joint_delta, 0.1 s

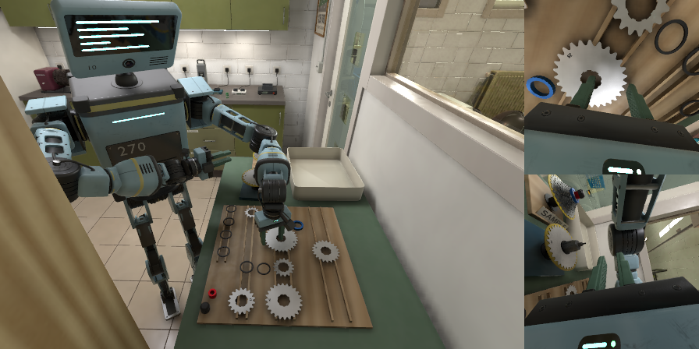R joints 99 4 -111 110 123 25 51, 289 245 226, -2 100 0, 0 0 100, 19. L joints 83 31 -76 65 -106 88 21, 577 258 33, 0 1 -100, -20 -98 -1, 54. Torso joints 505. Base. Camera 1045 -98 688, -69 46 -55, 55 84 1

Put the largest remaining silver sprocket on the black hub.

L496499499498498495500500 B500500500
